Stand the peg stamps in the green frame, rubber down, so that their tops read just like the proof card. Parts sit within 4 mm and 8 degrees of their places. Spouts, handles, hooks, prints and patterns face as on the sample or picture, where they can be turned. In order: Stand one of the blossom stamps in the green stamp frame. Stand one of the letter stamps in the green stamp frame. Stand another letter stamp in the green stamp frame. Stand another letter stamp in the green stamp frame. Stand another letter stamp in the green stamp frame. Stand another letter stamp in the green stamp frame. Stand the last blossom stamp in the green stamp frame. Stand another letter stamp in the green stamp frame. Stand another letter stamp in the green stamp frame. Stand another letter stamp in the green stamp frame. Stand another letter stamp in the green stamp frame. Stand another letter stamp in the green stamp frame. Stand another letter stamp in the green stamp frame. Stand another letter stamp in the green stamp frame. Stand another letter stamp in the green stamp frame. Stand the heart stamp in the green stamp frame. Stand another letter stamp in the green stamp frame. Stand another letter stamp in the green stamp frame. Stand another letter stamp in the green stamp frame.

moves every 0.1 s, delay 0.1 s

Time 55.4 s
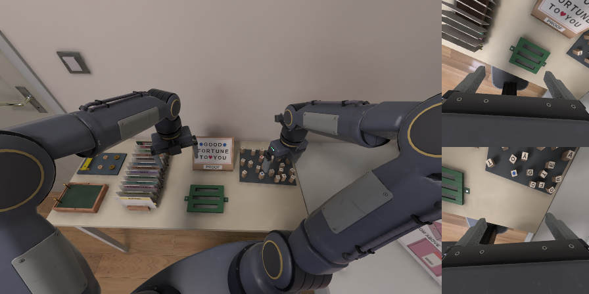C550 R553640347500600500594500534110e567536284 L464629344500600500594500534110e439541275

R498500500
hold
hold
hold
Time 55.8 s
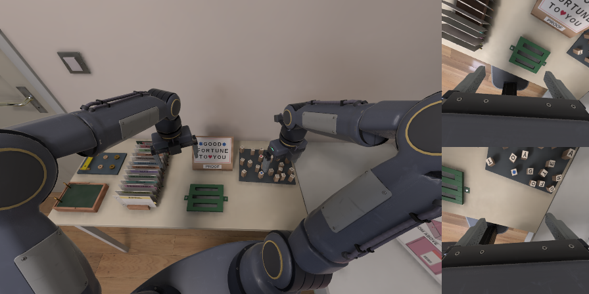C550 R553640347500600500594500534110e567537284 L464629345500600500594500534110e439542276

hold
hold
R499503501500500500460 L493499496
R498509504500499500460 L483499493
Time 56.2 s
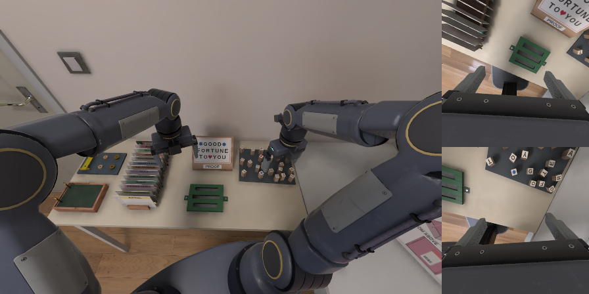C550 R553641348500600500594500534110e566537285 L463629344500600500594500534110e438541276

R495523511500497500460 L466500488
R493537519500495500500 L452500482
R491548525501494500460 L445500479
R490556528501493500460 L442499478
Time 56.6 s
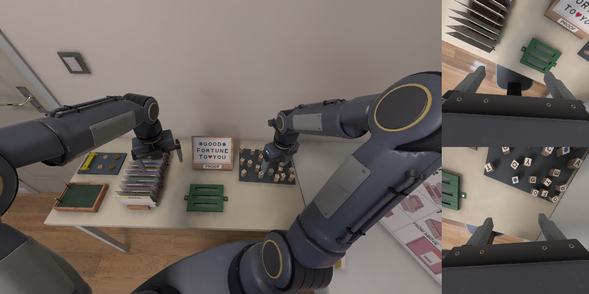C550 R551655356500600499592500540071e564541302 L445629338500600500594500534110e429539268

R491556527501494500460 L443499479
R492551523501495500460 L447499480
R495537515501496500460 L461499485
R498525507 L476499490
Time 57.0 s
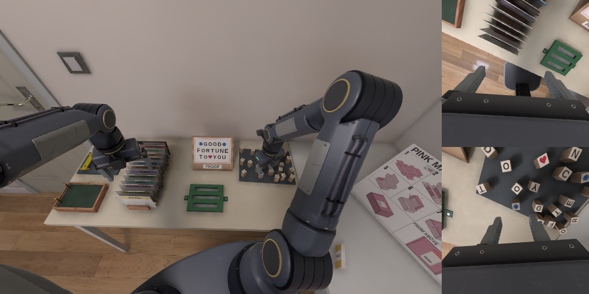C550 R547677365500600499588500547036e561553323 L424629330500600500594500534110e422538258

R499512502 L490500495
L497500497
R500499500
L500499499
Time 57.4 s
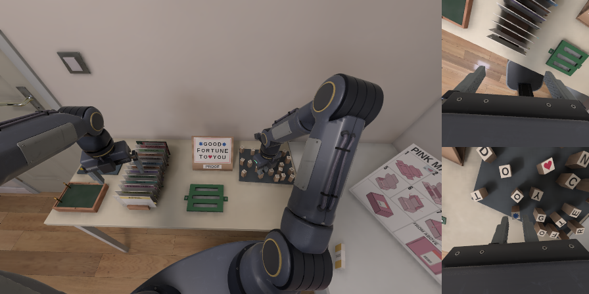C550 R547680366500600500588500547025e560555325 L421629329500600500594500534110e421537258

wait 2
L500499499
R499498498
hold
R500499499
L500499499
